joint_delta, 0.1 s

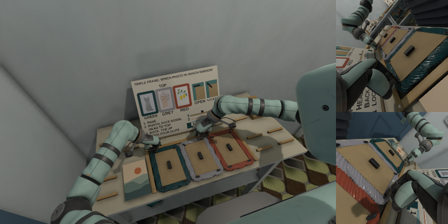R joints 61 40 -61 91 106 -66 -20, 470 -35 29, 0 0 -100, 0 100 0, 0, tips 18 37 68, 15 39 104, 5 36 63. L joints 43 52 -38 92 117 -85 -34, 473 195 29, 0 0 -100, 0 100 0, 0, tips 18 -37 67, 15 -39 104, 5 -37 63. Torso joints 251. Base. Camera 82 198 659, 69 -14 -71, -27 -96 -7

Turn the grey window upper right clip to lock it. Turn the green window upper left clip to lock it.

R494505498511494503504500t500501500i499501500m500500500 L498498499497496502498500t501500500i500499501m501500500 B500500500
